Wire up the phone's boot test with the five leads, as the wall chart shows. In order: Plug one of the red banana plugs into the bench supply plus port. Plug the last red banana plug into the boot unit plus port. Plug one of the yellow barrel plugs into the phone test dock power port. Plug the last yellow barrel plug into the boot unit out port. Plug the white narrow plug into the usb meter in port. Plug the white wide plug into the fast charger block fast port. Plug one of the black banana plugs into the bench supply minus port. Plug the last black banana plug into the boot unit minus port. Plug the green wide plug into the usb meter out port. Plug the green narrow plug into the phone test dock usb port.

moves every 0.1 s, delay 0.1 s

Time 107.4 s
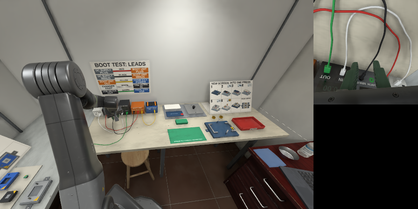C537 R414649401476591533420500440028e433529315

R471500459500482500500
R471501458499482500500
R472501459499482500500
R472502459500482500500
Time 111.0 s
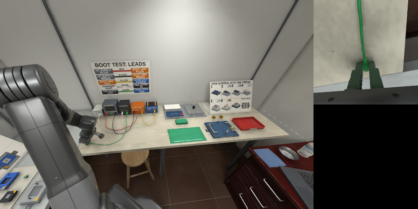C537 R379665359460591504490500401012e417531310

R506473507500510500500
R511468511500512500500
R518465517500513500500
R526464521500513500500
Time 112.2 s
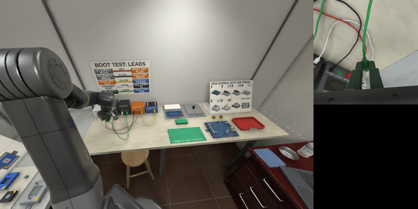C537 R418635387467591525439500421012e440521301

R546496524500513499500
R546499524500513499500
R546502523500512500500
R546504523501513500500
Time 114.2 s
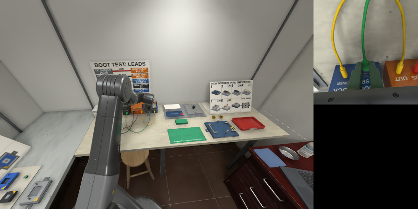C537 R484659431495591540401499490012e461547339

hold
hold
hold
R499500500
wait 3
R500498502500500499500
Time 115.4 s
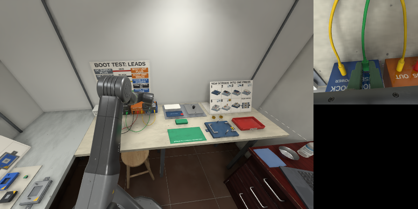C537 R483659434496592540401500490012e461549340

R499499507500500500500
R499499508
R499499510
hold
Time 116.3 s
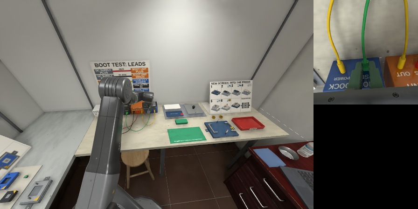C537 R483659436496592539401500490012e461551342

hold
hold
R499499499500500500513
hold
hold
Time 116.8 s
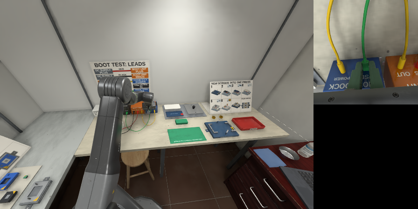C537 R483659436497592540400500490012e461550341

hold
hold
hold
R500495497
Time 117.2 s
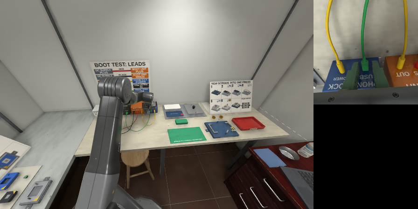C537 R483659436496592540401500490025e461550341

R499487493501500500500
R496479487502500500500
R492474481503500500500
R486473476503500501500
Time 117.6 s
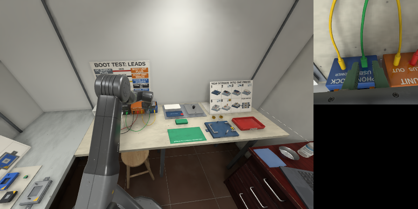C537 R482652432496591542401501490025e459543334

R481473472503500501500
R477474470503500500540
R475475469503500500540
R473478469502500500540
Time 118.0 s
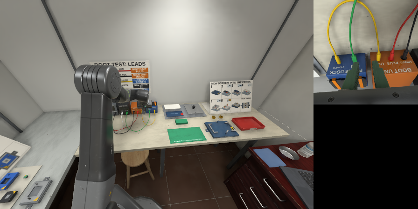C537 R473641420496589546400500490025e454531320

R472480469502500500540
R471481469503500501540
R471482469503500501540
R471483469502500500540
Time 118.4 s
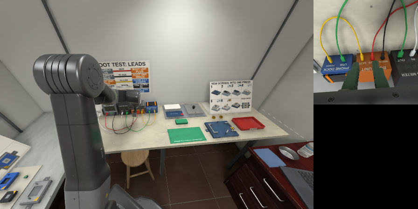C537 R461632407495587550400500490037e449522305

R470484469502500500532
R470485470503499501500
R471486471503499501500
R475488475502500500500
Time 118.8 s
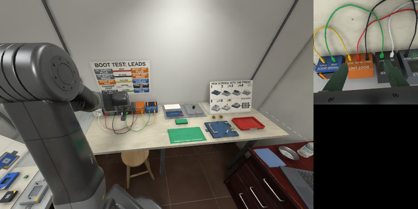C537 R448626394495584553401500490080e446517290

R480491480502500500500
R487494487
hold
hold
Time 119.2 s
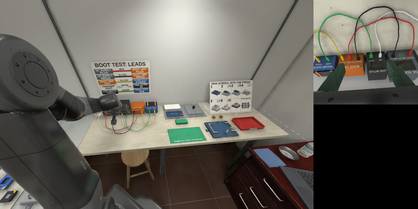C537 R441622387495583555401501490080e445515284

R500500499
hold
hold
hold
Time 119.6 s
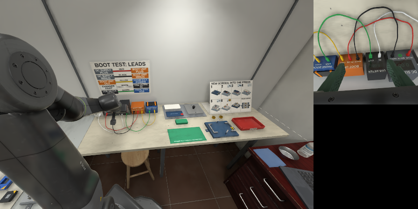C537 R441622387495583555401500490080e445515284

hold
hold
R500500499501500500500
hold
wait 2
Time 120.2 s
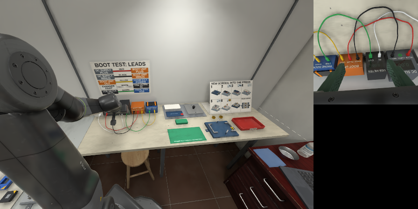C537 R441623387495583556401500490080e445515284

hold
hold
hold
hold
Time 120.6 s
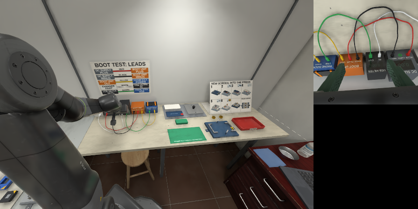C537 R441623387495583556401500490080e445515284

done
